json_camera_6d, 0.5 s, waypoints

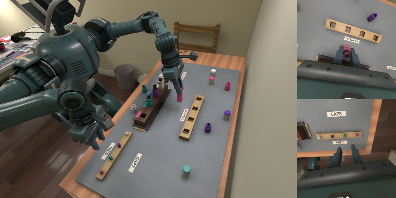R -164 140 561, 10 73 67, -28 67 -69, 28. L 132 -43 723, 35 75 56, -39 66 -64, 20. Base. Camera 604, -11 -73 -67
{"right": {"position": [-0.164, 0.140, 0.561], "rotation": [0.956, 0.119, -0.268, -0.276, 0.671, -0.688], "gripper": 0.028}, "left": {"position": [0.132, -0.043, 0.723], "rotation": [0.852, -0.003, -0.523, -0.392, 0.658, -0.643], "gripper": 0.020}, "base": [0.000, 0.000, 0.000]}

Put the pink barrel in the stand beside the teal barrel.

{"right": {"position": [-0.164, 0.140, 0.561], "rotation": [0.956, 0.117, -0.268, -0.276, 0.671, -0.688], "gripper": 0.028}, "left": {"position": [-0.019, -0.001, 0.686], "rotation": [0.838, 0.026, -0.546, -0.428, 0.651, -0.626], "gripper": 0.009}, "base": [0.000, 0.000, 0.000]}
